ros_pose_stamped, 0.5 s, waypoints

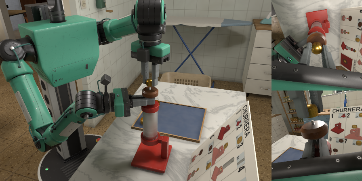R 704 -14 252, 56 83 -3, 83 -56 1, 11. L 703 -15 322, 0 0 -100, 98 18 0, 24. Base. Camera 1165 -476 633, -67 58 -47, 67 74 -3
right_pose: {position: {x: 0.7039, y: -0.0137, z: 0.2522}, orientation: {x: -0.634, y: -0.337, z: -0.616, w: 0.323}}
right_gripper: {position: 0.0111}
left_pose: {position: {x: 0.7034, y: -0.0152, z: 0.3217}, orientation: {x: 0.641, y: 0.768, z: -0.001, w: 0.001}}
left_gripper: {position: 0.0238}
base: {forward: 0.0000, left: 0.0000, turn_left: 0.000}

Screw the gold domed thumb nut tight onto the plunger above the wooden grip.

right_pose: {position: {x: 0.7038, y: -0.0139, z: 0.2522}, orientation: {x: -0.634, y: -0.338, z: -0.617, w: 0.322}}
right_gripper: {position: 0.0000}
left_pose: {position: {x: 0.7028, y: -0.0152, z: 0.3065}, orientation: {x: 0.641, y: 0.767, z: -0.001, w: 0.001}}
left_gripper: {position: 0.0008}
base: {forward: -0.0001, left: -0.0001, turn_left: 0.000}
